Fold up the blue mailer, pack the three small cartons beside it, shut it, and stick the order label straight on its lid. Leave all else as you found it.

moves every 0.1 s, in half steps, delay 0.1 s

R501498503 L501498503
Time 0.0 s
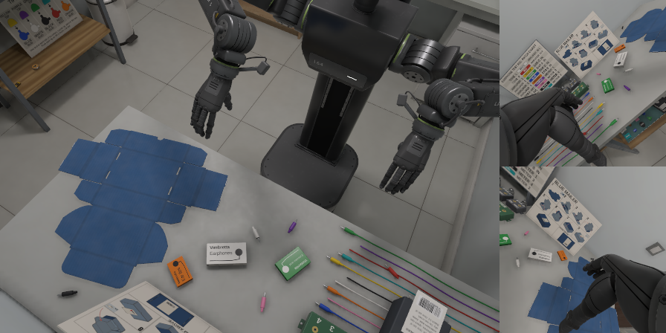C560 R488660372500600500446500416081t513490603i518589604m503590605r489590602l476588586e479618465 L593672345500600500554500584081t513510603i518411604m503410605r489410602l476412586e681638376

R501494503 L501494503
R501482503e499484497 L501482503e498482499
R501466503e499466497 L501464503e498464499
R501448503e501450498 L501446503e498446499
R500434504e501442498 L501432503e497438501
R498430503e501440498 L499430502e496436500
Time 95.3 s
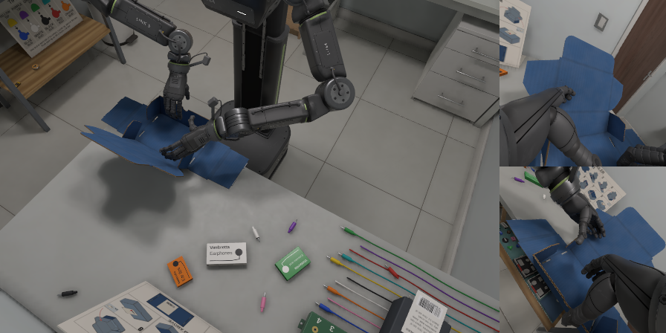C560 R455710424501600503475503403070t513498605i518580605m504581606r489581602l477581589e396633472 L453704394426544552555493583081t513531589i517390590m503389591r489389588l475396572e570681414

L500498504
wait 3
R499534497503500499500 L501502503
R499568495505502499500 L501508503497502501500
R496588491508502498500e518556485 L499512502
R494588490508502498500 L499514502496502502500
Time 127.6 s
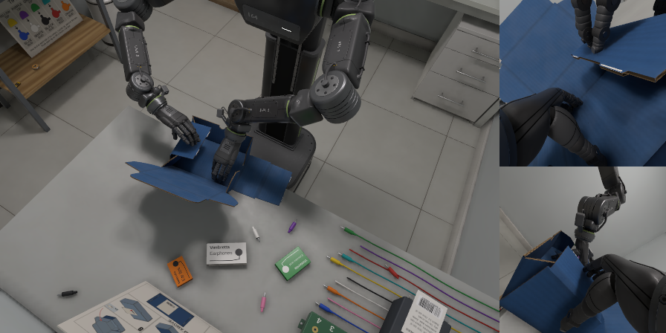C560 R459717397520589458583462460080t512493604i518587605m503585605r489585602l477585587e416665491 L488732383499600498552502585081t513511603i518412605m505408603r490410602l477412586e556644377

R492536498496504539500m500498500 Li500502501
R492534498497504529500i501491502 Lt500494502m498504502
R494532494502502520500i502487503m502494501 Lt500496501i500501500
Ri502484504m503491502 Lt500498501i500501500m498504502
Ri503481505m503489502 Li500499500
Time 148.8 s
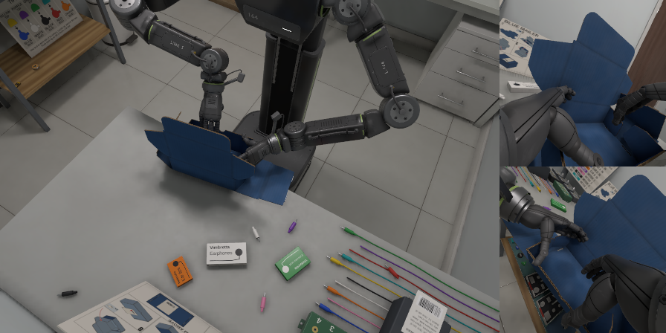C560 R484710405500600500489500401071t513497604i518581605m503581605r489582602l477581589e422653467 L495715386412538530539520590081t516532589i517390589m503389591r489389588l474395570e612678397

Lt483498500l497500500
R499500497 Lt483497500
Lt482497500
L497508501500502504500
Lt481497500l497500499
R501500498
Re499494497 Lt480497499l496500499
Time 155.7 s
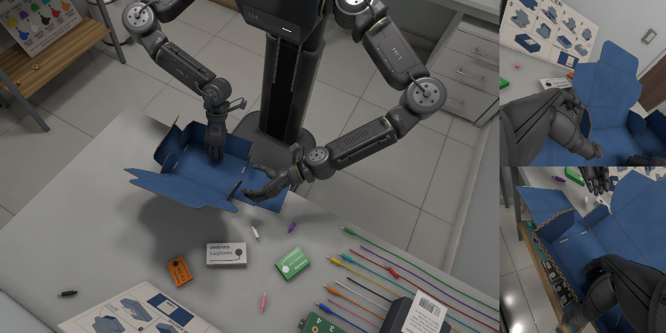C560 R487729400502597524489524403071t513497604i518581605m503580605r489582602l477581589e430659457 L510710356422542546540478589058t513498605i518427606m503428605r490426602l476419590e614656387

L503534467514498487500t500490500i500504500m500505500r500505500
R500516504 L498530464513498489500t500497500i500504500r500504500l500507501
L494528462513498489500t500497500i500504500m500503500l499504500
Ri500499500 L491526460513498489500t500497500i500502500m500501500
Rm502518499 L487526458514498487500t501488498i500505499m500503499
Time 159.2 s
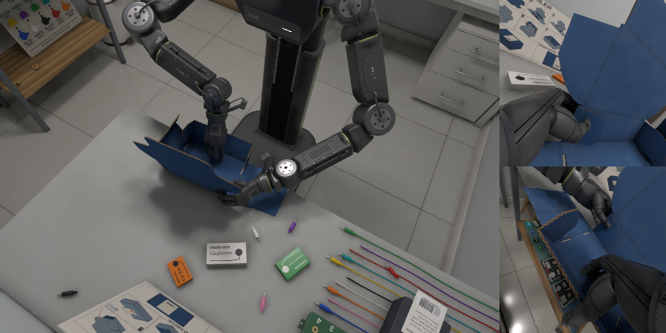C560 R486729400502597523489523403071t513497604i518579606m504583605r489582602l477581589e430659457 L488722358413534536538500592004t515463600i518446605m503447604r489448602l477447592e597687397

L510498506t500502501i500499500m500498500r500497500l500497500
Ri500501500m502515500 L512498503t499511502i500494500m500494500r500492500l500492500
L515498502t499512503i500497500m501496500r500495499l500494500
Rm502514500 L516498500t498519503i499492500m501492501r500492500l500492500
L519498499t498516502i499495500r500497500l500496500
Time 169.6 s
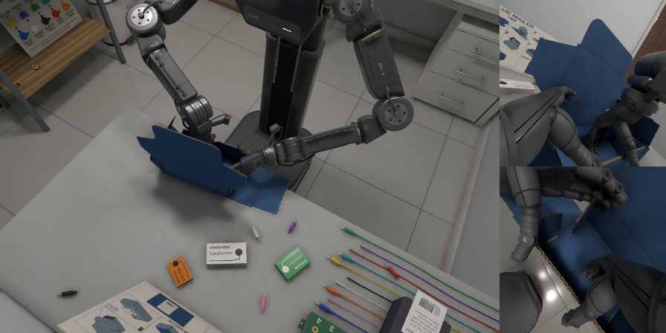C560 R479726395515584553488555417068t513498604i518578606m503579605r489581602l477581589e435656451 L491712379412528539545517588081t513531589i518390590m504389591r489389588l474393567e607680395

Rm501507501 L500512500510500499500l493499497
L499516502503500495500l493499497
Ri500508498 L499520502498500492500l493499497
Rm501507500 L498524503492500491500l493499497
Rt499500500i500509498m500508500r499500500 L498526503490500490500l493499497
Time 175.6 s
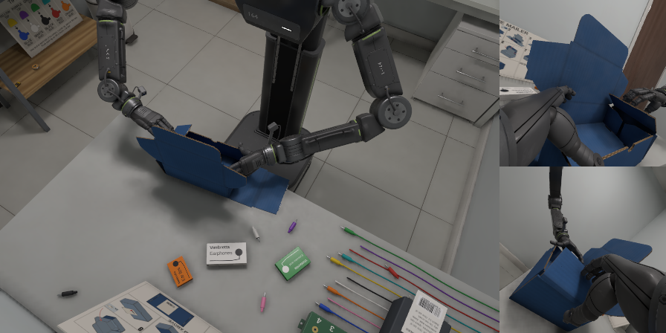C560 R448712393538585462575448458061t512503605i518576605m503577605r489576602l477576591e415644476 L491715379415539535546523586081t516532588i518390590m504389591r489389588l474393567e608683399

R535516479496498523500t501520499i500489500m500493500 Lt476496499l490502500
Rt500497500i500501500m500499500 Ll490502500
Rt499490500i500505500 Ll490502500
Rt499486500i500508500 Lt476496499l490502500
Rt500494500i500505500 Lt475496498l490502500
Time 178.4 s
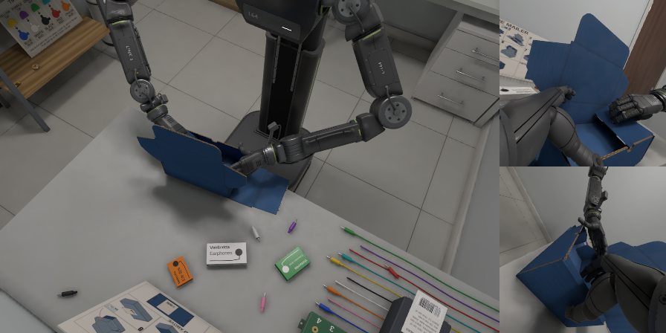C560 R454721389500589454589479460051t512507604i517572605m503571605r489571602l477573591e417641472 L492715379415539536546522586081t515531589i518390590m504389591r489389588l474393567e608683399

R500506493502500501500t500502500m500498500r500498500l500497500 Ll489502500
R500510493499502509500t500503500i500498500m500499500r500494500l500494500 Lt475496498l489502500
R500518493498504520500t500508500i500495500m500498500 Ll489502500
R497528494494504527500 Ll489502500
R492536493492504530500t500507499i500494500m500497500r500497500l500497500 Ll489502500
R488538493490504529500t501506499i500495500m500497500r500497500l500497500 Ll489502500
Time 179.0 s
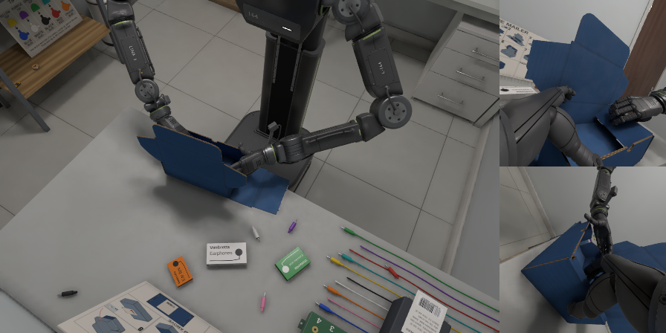C560 R453723389489587451590488458042t512514604i517568605m503569605r489565602l477567591e417641471 L492715379415539536546522586081t515531589i518390590m504389591r489389588l474393567e608683399

R485536494491504525500t501505499i500494500m500496500r500496500l500496500 Ll489502500
R484528495492502518500t501504500i500495500m500496500r500496500l500497500 Ll489502500
R486520496496500511500t500504500i500495500r500496500l500496500 Ll489502500
R488512497499498506500t500504500i500495500m500497500r500497500 Lt475496497l489502500
R489508496t500506499i500494499m500497499r500497500l500497500 Ll489502500
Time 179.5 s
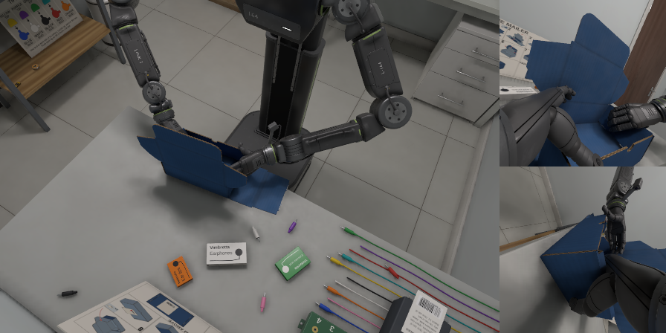C560 R450728389478582447591497458030t513520604i517563605m503563605r489560602l477561591e417644472 L492715379415539536546522586081t515531589i518390590m504389591r489389588l474393567e608683399

Rt500507499i500494499m500496499r500497500l500497500 Ll489502500
R494502494t500507498i500493499m500496499r500497500l500497500 Ll489502500
R496500495t500507499i500493500m500496500r500497500l500497500 Ll489502500
R496498495t500506499i500493499m500496500r500497500l500497500 Lt475495498l489502500
R499498495t501507499i500492499m500496500r500497500 Ll489502500
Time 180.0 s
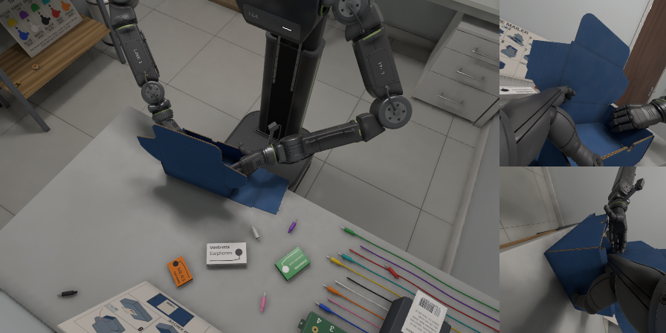C560 R449728389478582447591498458016t513529602i517558605m503558604r489556602l477557591e417643472 L492715379415539536546522586081t515532588i518390590m504389591r489389588l474393567e608683399

R499496495t501508498i500491498m500495500r500496500l500497500 Ll489502500
Rt501509497i500492498m500495499r500495500l500497500 Ll488502500
Rt501511496i500492498m500495499r500495499l500496500
Rt501512496i500492498 Ll488502500
Rt501513495i499492498m500496499r501495498 Lt475495499
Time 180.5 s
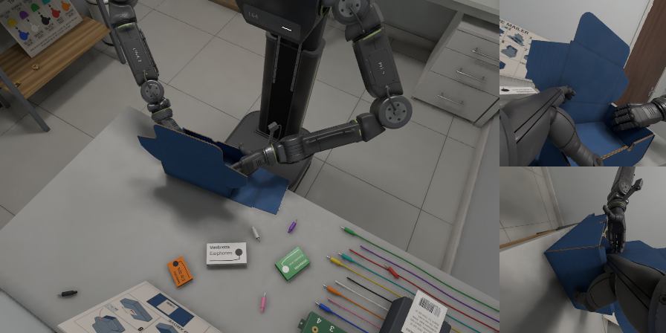C560 R449727389478582447591498458009t514531602i518553604m503553604r489553602l477553591e417643472 L492715379415539536546522586081t515532588i518390590m504389591r489389588l474393567e608683399

Rt501515494i499491498m500495499l500498500
Rt501516493i499491497l500499500 Ll488502500
Rt501517493i500490497m500495499r500496499
Rt502519492i500489497m501494498
Rt502520491
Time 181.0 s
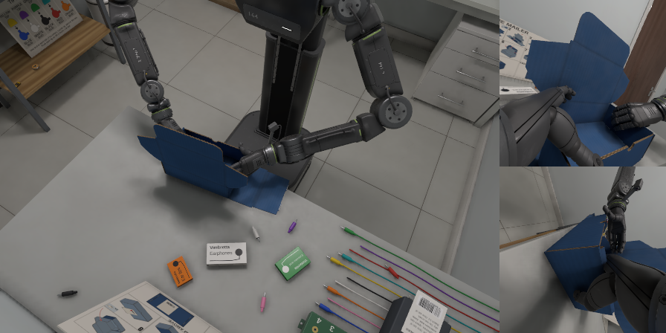C560 R449727389478582447591498458006t513532602i518551605m503552605r489552602l477552592e417642472 L492715379415539536546522586081t515531589i518390590m504389591r489389588l474393566e608683399

R501500494t502522490i499488496m501493498r501496498l501499500 Ll488502500
R501498494t502523489i499487495m500493497r501495498 Ll488502500
R501496494t503524488m500492497 Ll488502500
Rt503525487i499486495r500496499l500498500 Lt475496497l488502500
Rt503526486i499486494 Ll488502500
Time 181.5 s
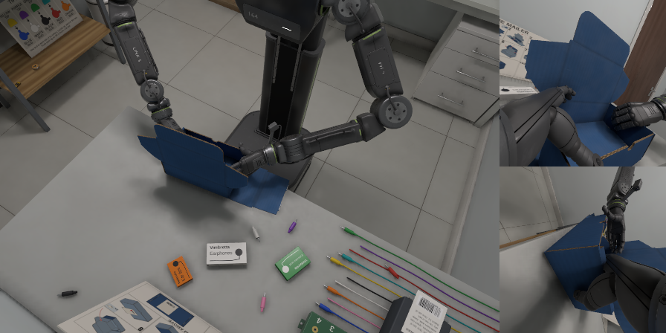C560 R449726389478582447591498458005t513533603i518550605m504551605r490552602l477552592e417642472 L492715379415539536546522586081t515531589i518390590m504389591r489389588l474392566e608683399

Rt503527485m500492496 Ll488502501
Lt475495498
Rt504527485r500495498l500497499
hold
Ll488503501
Rt503524488i500489495m500494497r501496499l501498500 Ll488503501
R499506495t501510496i500495498m500497499r500498500l500499500 Ll488503501
R499510495t500499500i500501500m500501500r500501500l500501500 Ll488503501
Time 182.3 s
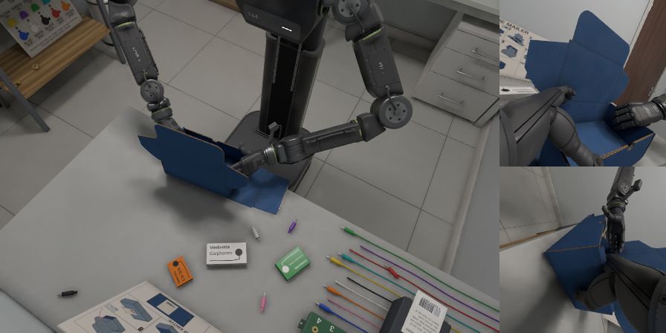C560 R449726389478582447591498459005t513533603i518549605m503550605r489551602l477552592e417642472 L492715379415539536546522586081t515532588i518390590m504389591r489389588l474393566e609683399

R500516496 Lt475495499l488503501
R500524496 Ll488503501
R499528495 Ll488503501
R499530495 Lt475495498l488503501
R499530495t500500501i500499500r500496500l500498500 Ll488503501
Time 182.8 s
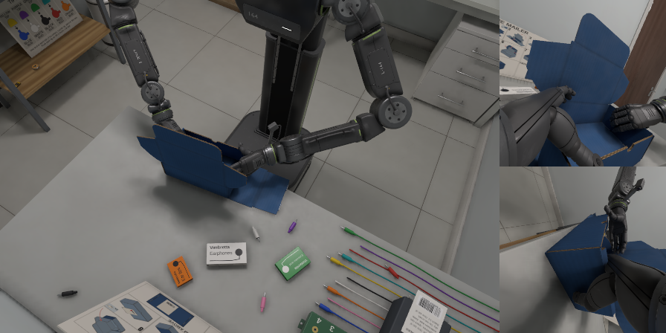C560 R450728389478582447591497458010t512529603i518552605m503552605r489552602l477552592e417644472 L492715379415539535546522586081t515531589i518390590m504389591r489389588l474393567e608683399

R498532496t501505499i500497499m500499500r500495500l500496500 Ll488502501
R496530495t502516494i500492497m500496498 Ll488502500
R494528494499498502500t504527487i499486494m500493497r501495498 Ll488502500
Rt505530485i499486494m501493497r501494498 Ll488502500
Rl500498499 Ll488502500
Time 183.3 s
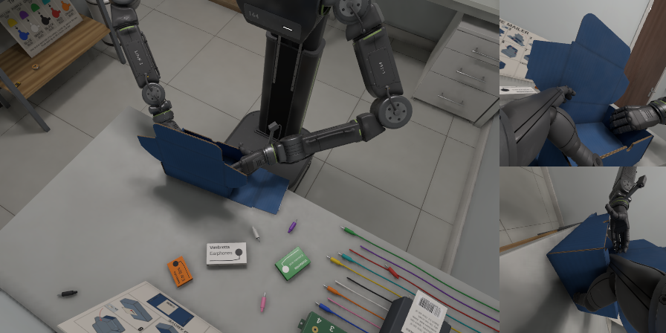C560 R450729389478583449591499458005t511530603i517547603m503548603r489549602l477549592e418643470 L492715379415538536546522586081t514531589i518390590m504389591r489389588l474393567e608683399

Ri500488495m500495498r501496498 Ll488502500
Rt505527486i500489495r501496498 Ll488502500
Rt504521491i500492497m500498499r501497499 Ll488502500
Rt503516494i499495498m500499500r500498499l501500500 Ll488502501
R496526495t503511496i500498499m500500501r500499500
R496528495t503508498i500499500m500501501
Rt502506498i500500501l500501500
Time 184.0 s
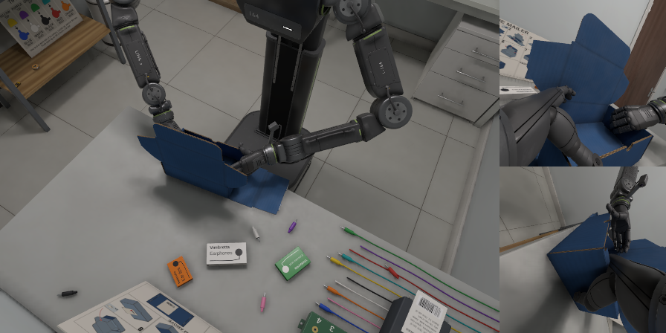C560 R450729389477583450591499458006t511529604i517548604m503549604r490549602l477549591e418643470 L492715379415538536546522586081t514531589i518390590m504389591r489389588l474393567e608683399

Rt502505499m500501500 Lt476496498
Rt502504499i500501500m500501500
Rm500501500
R494528494t502504499 Ll488502501
Rt502506499i500499500
Rt503509497i500497499m500499499r500498499
Rt503511497
Rt503510497i500497499
R494520494t503510497i500497499m500499500
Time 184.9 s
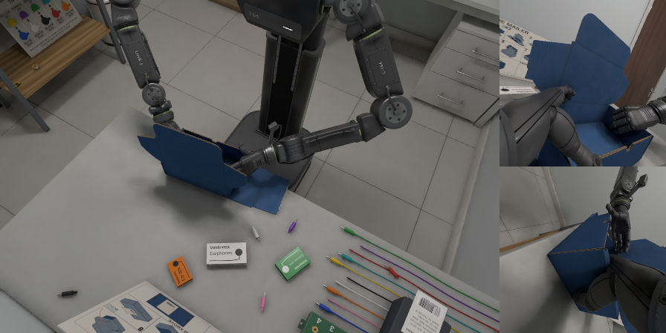C560 R450730389477584450591499458007t511529604i517548604m503549604r489549602l477550591e418643470 L492714379415538536546522586081t514531589i518390590m504389591r489389588l474393567e608683399

R496512495t503512496i500496499m500498500
R496510495t504521491i499491497m500496499r501497499 Ll488503501
R497510494t505530485i499486494m500493498r501496498l500499500 Ll488502501
R497508494m501494497 Ll488502500
R497504494t505530484i500486493m501493497r500495498 Ll488502500
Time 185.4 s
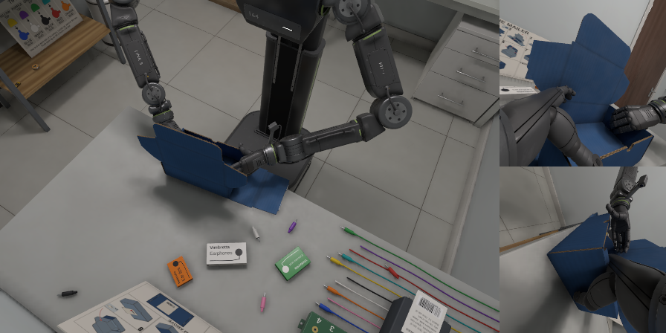C560 R450729390477583450591499458004t512531604i517547604m503548604r490549602l477550591e418643470 L492715379415539535546522586081t514531589i518390590m504389591r489389588l474393567e608683399

Ri500485493r500496498 Ll488502500
Rl500499500 Ll488502500
R498512496i496486494
R498522496t502526487i493487494m500494497r500497499 Lt476496497
R498526496t501512496i497495498m500498499r500499500 Ll487502500
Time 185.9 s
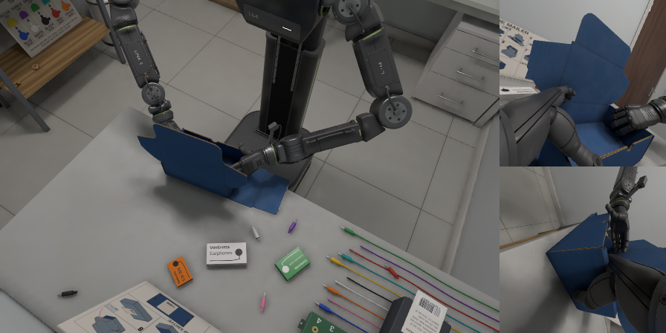C560 R450729389477582448591499458004t513531604i522546604m504548604r490548602l477549592e417644471 L492715379415539535546522586081t514531589i518390590m504389591r489389588l474393567e608683399

Rt501500500i503500500m500501500r500501500l500501500 Ll488502500
R496526495t501499500i504501500 Ll488502500
R496530495m500501500 Lt477496498l488502500
Ll488502500
Ri499500500l500502500 Ll488502500
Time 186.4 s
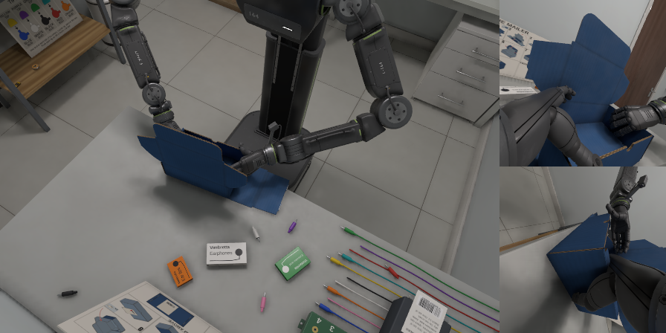C560 R450729389478583449591499458008t512527604i524548605m504549604r489549602l477550592e418643470 L492715379415538536546522586081t514532588i518390590m504389591r489389588l474393567e608683399

R493528496i498501500m500501500r500501500 Lt477496498l488502500
Rm500500501 Ll488502500
Rt502503499i499500500 Ll488502500
R494528494t501503499i496500500m499501500r500497500l500497500 Ll488502500
Rt501507498i495498499r500495500l500495500 Ll488502500
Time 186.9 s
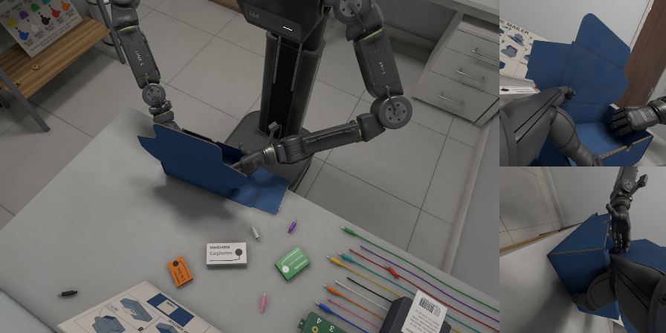C560 R450730389477584450591499458009t512527604i522548605m504549605r489550602l477552592e418643469 L492715379415538536546522586081t514532588i518390590m504389591r489389588l474393567e608683399

Rt501509498i496497499m500500499 Lt476496498l488502500
Rt501511497i498496499m500499500r500499500 Ll488502500
R494520494t502513496i500496499m500498500r500498499 Ll488502500
R494510494t502514495i500495498r501497499 Lt478496498l488502500
R494508494t503523490i500490496m500496498l500498500 Ll488502500
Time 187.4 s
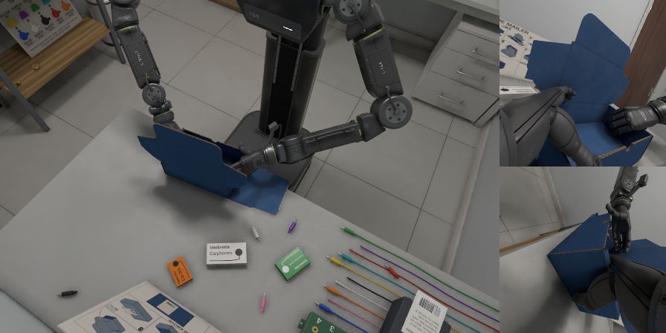C560 R450730389477584451591500458006t512529604i518547604m503549604r489548602l477548592e418643469 L492714379415538536546522586081t512532589i518390590m504389591r489389588l474393566e608683399

Rt504530484i499486494m500494497r501495498 Lt479496498l488502500
R496506495t504530484l500497499 Ll488502500
R496504495t504530484i498485493m501494497 Ll488502500
R496502495t504530484l500496499 Lt479496498
Rl500497499
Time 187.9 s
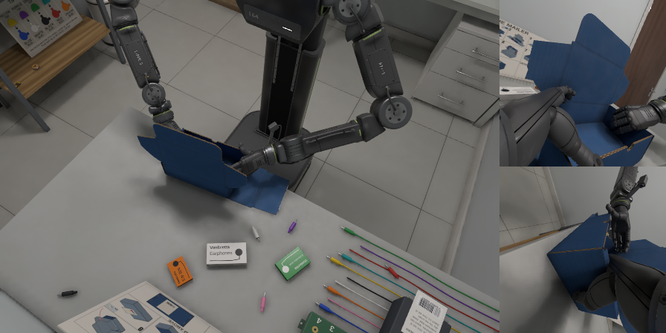C560 R450729389477583450591500458004t513530604i519546604m504548604r490548602l477548592e418642470 L492715379415539535546523586081t515531589i518390590m504389591r489389588l474393567e608683399

R496512495m500494498 Lt478496499l487502499
R496520495t502527487i497487494m500495498l500497499
R496522495t501512496i498495498m500498499r500498499l500499500 Ll487501499
R496522495t500500499i500501500m500501500r500501500l500501500
R496526495t500499500 Lt477497498
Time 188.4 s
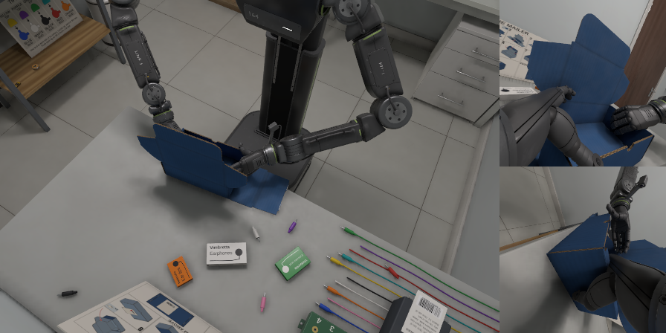C560 R450729389477583449591499458005t513529604i519546604m504547604r490548602l477548592e418643470 L492715379415539535546523586081t515531589i518390590m504389591r489389588l474393567e608683399

R496528495m500501500
R493528496t500502500
R493528496 Ll488502500
Rt501503499 Lt481497497l488502500
Rt501503499 Lt482497497l488502500
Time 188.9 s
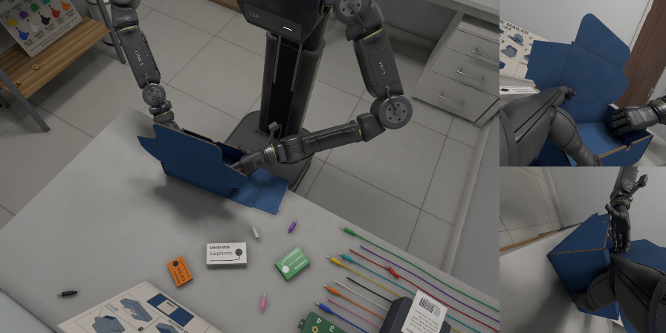C560 R450730389477584450591499458008t512527604i520547605m504549604r490549602l477548592e418643470 L492715379415538536546522586081t512531590i518390590m504389591r489389588l473392566e608683399

Rt502504499 Lt483497498l488502501
Rt501502500i499500500m499501501r500502500l500502500 Ll488503501
Rt501504499i498500500r500497500l500499500 Ll488503501
Rt501508498i498498499r500496500l500498500
Rm500499499
R494516494r500498499
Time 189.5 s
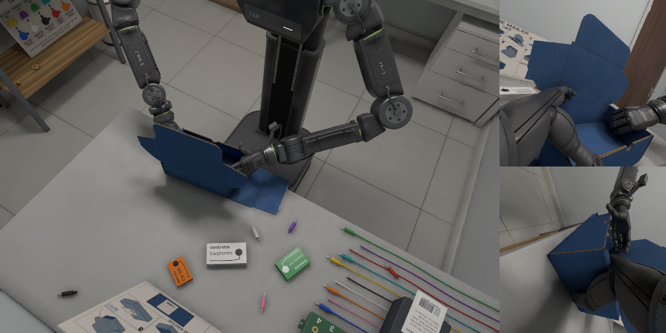C560 R450730389477584450591500458008t512528604i518547604m503550605r490548603l477548592e418643469 L492715379415538535546523586081t514531589i518390590m504389591r489389588l473393567e608683399

R494506494t501506499m500499500r500498499
R494502494t500502500i500499500m500500501r500499500 Lt480497499l488503501
Rt500499500i500501500m500501501r500501500l500501500 Ll488503501
Rt499498500m500502500 Ll488502501
Rt499498500i500502500m500503500r500502500l500502500 Ll488502500
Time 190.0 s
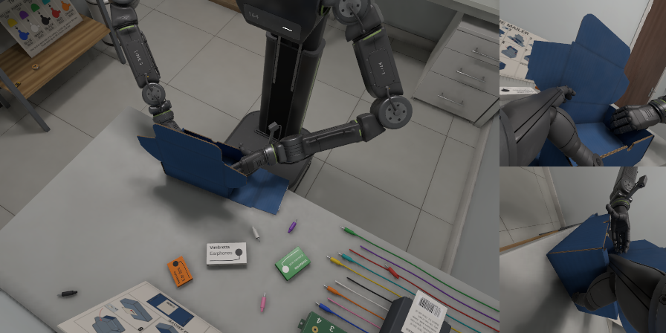C560 R450729389477583449591499458009t513527605i518548604m503549605r489549603l478548592e418643470 L492715379415539535546523586081t515532589i518390590m504389591r489389588l474393567e608683399

Rt500497500i500503500m500504500r500502500l500503500 Ll488502500
Rt500495500i500505500m500506500r500504500l500505500 Ll488502500
Ri500507500m500506500r500510499l500508500 Ll488502500
Ri500508500r501508499 Lt480497498l488502500
Ri500507501r500506499l499506500 Lt481497498l488502500
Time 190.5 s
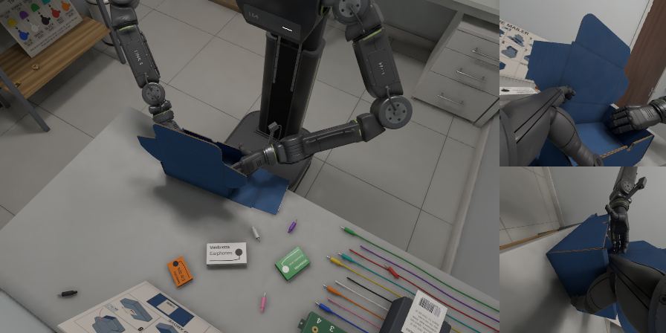C560 R450729389478582448591499459021t512522604i518556605m503556605r489556603l478555592e417644471 L492715379415539535546523586081t515532589i518390590m504389591r489389588l474393567e608683399

Ri499505501r500501500 Ll488502500
Rt500499500i499500500 Ll488502500
R497506498t500498500m500501500l500502500 Ll488502500
R500488507i500498500 Lt480497500l488502500
R508464523t500498500m500502500r500501500l500502499 Ll488502500
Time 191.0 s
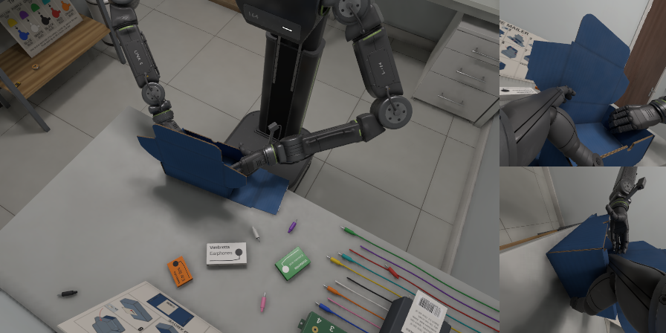C560 R450728390478582448591498459027t512520604i517560605m503559605r489559602l477561592e417643471 L492715379415539535546523586081t516532588i518390590m504389591r489389588l474393567e608683399

R514444536 Lt479496500l488502500
R517430542t500498500i501500500m500502500r500502500l500502500 Lt478496499l488502500
R512408532502504489500t500498500i501501500r500503500l500503500 Ll488503501
R503384515503510479500r500502500l500502500 Lt478496499l488503501
R500372500505516468500t500493500i500506500m500506500r500507500l500506500 Ll488503501
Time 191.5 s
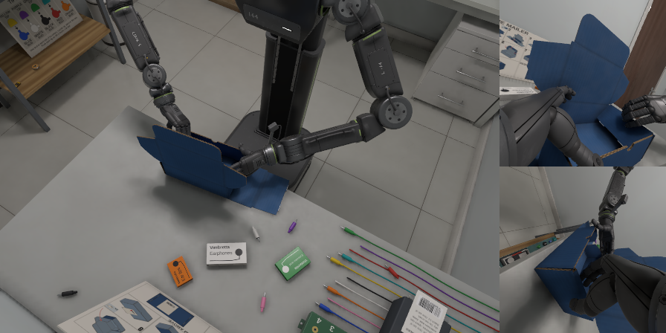C560 R452713397480583448590495457031t512518604i518561606m503561605r489562602l477564592e414630479 L492715379415539535546523586081t515532589i518390590m504389591r489389588l474393566e608683399

R503370490506520462500t501499500i499501500m500501500r500501500l500501500 Lt478496499l488503501
R513394485507526460500t501494500i499506500m500506500r500506500l500505500 Ll488503501
R524428479509532461500t500499500i500501500m500501500r500501500 Lt477496498l488503501
R533470475509536464500t500493500i500506500m500506500r500506500l500506500 Ll488503501
R539506472511540469500t500499500i500501500m501500500r500501500 Ll488503501
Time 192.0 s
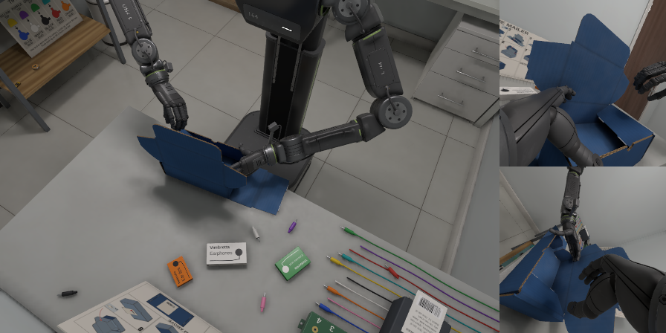C560 R456694395493588454577475441042t513512604i518567606m503567605r489567603l477570592e414620483 L492715379415539535546522586081t515532588i518390590m504389591r489389588l474393567e608683399

R539532472513544473500t500494500i500506500m500506500r500506500l500504500 Ll488503501
R537546473515546478500t500499500i500501500m500501500r500501500 Lt477495499l488503501
R531552474515548481500t500493500i500506500m500507500r500506500l500504499 Lt476495499l488503501
R528552475516548484500t500498500i500501500m500501500r500501500l500499500 Ll488503501
R524550475515548486500t500493500i500506500m500506500r500506500l500504499 Ll488503501
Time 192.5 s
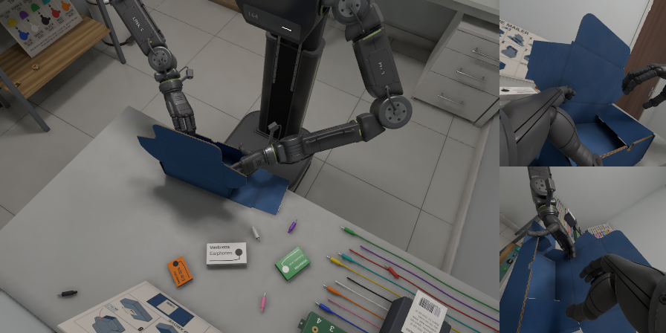C560 R463701391494593464550472418054t512506605i518573606m503573605r489573603l477575591e414631477 L492715379415539535546522586081t515532588i518390590m504389591r489389588l474393567e608683399

R518548476517548487500t500498500i500502500m500502500r500502499l500499501 Ll488503501
R513544477517548487500t500493500i500507500m500507500r500507499l500504499 Lt475495498l488502501
R508540477516550488500t500489500i500511500m500511500r500510500l500508496e519528458
R506534478518550489500t500487499i500513499m500514500r500512500l500508496e523522456 Lt475495499l488502500
R503530479518548489500i500509498l500506497e526516455 Ll488502500
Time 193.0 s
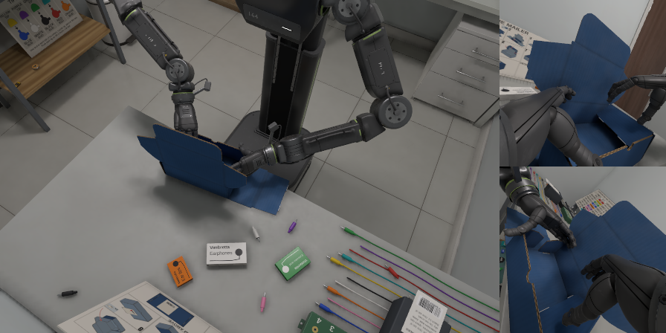C560 R466709388493597477518479404079t512494604i518585605m503585606r489584602l477581589e418638469 L492715379415539535546522586081t514532588i518390590m504389591r489389588l474393567e608683399

R500524479518548489500r500506500l499505497 Ll488503501
R498520480519548488500l499505497 Ll488503501
R495516481519548488500l499505497 Ll488503501
R493512480519548488500l499505497 Lt476496497l488503501
R490510481518548489500 Ll488503501
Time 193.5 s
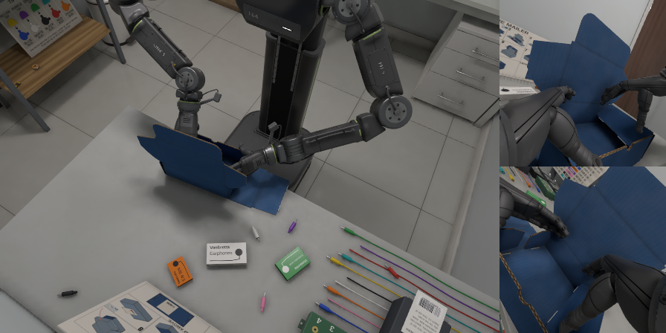C560 R465712386496600492484491402081t512490603i517586605m503590605r489590602l477584588e422641462 L492715379415539535546522586081t514531589i518390590m504389591r489389588l474393567e608683399

R489506482518548489500 Ll488503501
R492504486514536492500 Ll488503501
R495504488507522495500 Ll488503501
R498504492 Ll487503501
Ll487502500
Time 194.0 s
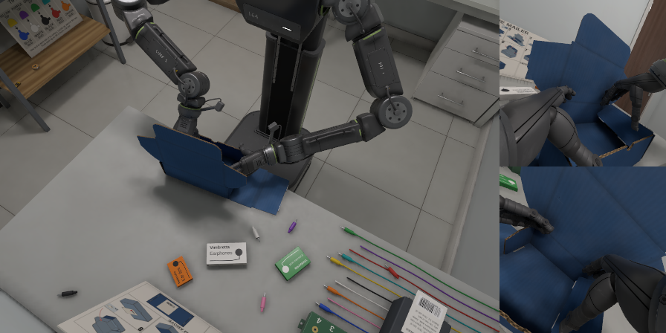C560 R464713385500600500462500408081t512490603i517586605m503590605r489590602l477585587e425642458 L492715379415539535546522586081t514532588i518390590m504389591r489389588l474393567e608683399

Ll487503500
Ll487503501
Ll488503501
Lt476495499l488503501
R497504494 Ll487503501
Ll487503501
Lt476495498l487503501
Ll487503501
Ll487503501
Ll487503501
Ll487503501
Ll487503501
R486498504502494501500i500503499m500499500r500499500e492488509 Ll487503501
R457486526500480500500e466474547 Ll487503501
R431474548500466500500t500501501i500502500m500498500r500498500l499502499e441462586 Ll487503501
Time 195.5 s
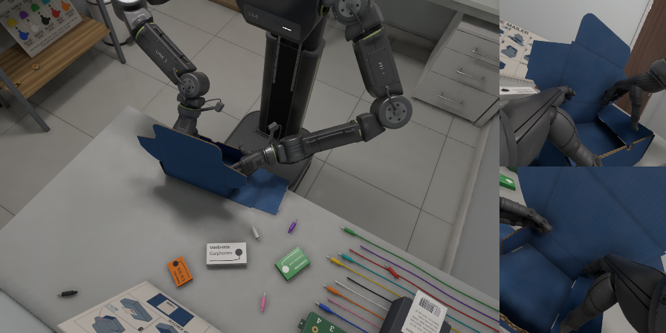C560 R463712385500600500463500407081t512490603i517586605m503589605r489590602l477585587e423640460 L492715379415539536546522586081t514532589i518390590m504389591r489389588l474393567e608683399

R418468562497454501500m500499500e435458613 Ll487503501
R420466563496450502500t500502501i500499500m500498500r500498500l499501500e444460618 Ll487503500
R430468557495448501500e454458612 Ll487503501
R440472548494448503500i500498501m500501500r500498500l500499501 Ll487503501
R452476539494450503500t500505501i500496501m500499500 Ll487503501
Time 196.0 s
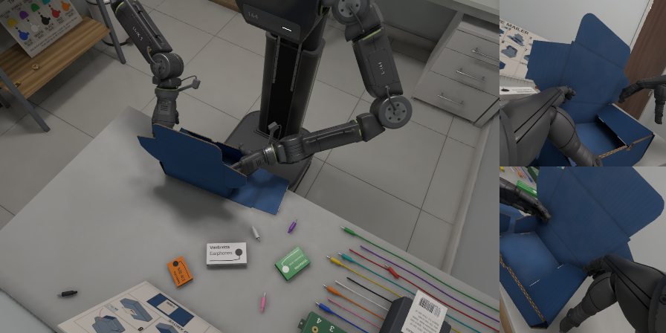C560 R449706397499600497493497400081t513492604i517586605m503587605r489587602l476586587e413632482 L492715379415539536546522586081t514532589i518390590m504389591r489389588l474393566e608683399

R461480531493450505500t500502501i500498501r500500499l501500500
R472486521493450505500t500503501m500499500r500498500l500499501e490482550
R481492512492450507500t500508501i500497500m500498500r500497500l500498501e492498537
R492500502489450507500t500501500i500499500m500497500e494512527
R499506495486450508500t500504501m500498500r500497500l500498501 Lt477494499
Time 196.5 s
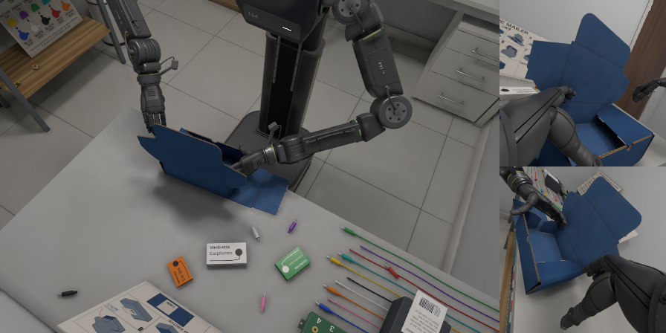C560 R442702404497600491528492404072t513499606i517582606m503586605r489584602l477584588e410629492 L492715379415539535546522586081t513532589i518390590m504389591r489389588l474393566e608683399

R508512486485452510500t500496499i500503499r500499500l500501500 Ll488503501
R512518479482452511500t500500499i500498500r500498500l500498501 Ll488503501
R519526472482452511500t500507501i500496501m500497500r500498500 Ll488503501
R521532468481454512500t500498499i500500499m500499500r500499500l500499501 Ll488503501
R525538464480454511500t500500499i500498499m500495500r500498500l500499501 Ll488503501
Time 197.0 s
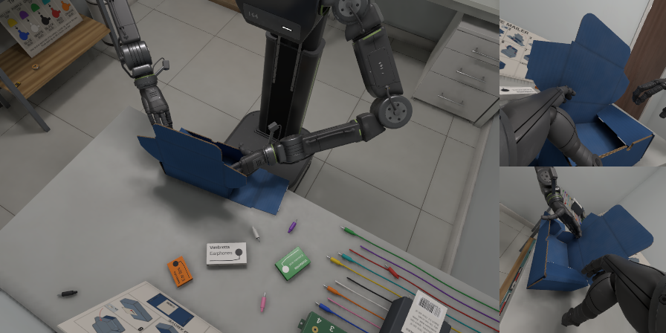C560 R445704401496598479559485420069t513501606i517581606m503583605r489581602l477581589e411633490 L492715379415539536546522586081t514532588i518390590m504389591r489389588l474393566e608683399

R526546459479454513500t500507500i500497500m500498500 Ll487503501
R526552455477454512500t500499500i500499500m500499500r500499500l500499500 Lt477494500l487503501
R525558452476456514500t500499500m500499500 Ll487503501
R523564451474456513500 Ll488503501
R520564454477462512500t500502499i500497500m500496500r500496500l499495501 Lt476494499l488503501
